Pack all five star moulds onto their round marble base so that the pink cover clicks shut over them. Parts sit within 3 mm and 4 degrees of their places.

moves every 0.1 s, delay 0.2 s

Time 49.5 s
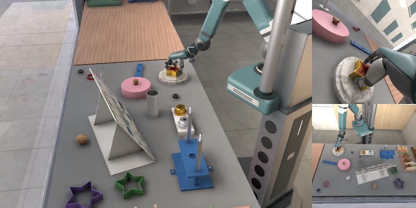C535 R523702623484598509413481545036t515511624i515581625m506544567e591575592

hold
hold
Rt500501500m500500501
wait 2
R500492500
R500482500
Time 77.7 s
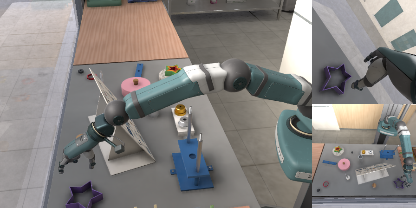C535 R439685424481598509408485464052t515501625i515593625m506543574e558614451

R500525500
R500514500
R500508500
hold
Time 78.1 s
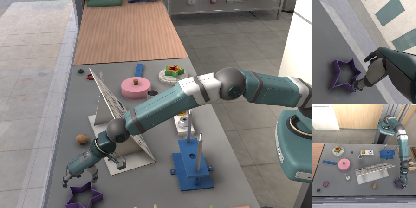C535 R439697424481598509408485464052t515501625i515593625m506543574e556619451

hold
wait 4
R501500501
hold
R500499500
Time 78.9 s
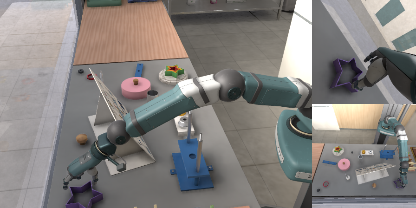C535 R439698424481598509408485464052t515501625i515593625m506543574e556620451

hold
R500501500
R501508500
R502516500
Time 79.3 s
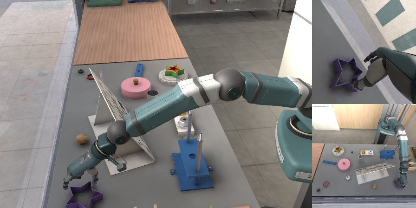C535 R439698424481598509408485464052t515501625i515593625m506543574e556620451

R502522500
R501523500t500504500i500496500
R500517500m500500499
R500511501m499500500
